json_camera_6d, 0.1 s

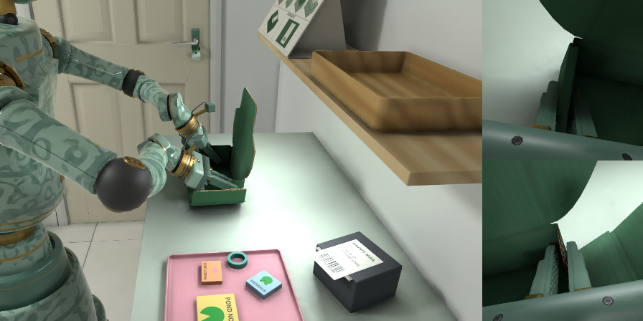R -25 64 1046, 86 40 32, 13 44 -89, 12. L -74 -8 1236, 59 68 44, 15 44 -88, 13. Base. Camera 1366, 3 -90 -43
{"right": {"position": [-0.025, 0.064, 1.046], "rotation": [0.499, -0.803, -0.326, 0.129, 0.440, -0.889], "gripper": 0.012}, "left": {"position": [-0.074, -0.008, 1.236], "rotation": [0.796, -0.585, -0.157, 0.151, 0.442, -0.884], "gripper": 0.013}, "base": [0.000, 0.000, 0.000]}

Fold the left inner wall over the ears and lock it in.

{"right": {"position": [-0.025, 0.068, 1.047], "rotation": [0.488, -0.808, -0.328, 0.128, 0.439, -0.889], "gripper": 0.012}, "left": {"position": [-0.073, -0.007, 1.237], "rotation": [0.797, -0.584, -0.155, 0.153, 0.443, -0.883], "gripper": 0.024}, "base": [0.000, 0.000, 0.000]}
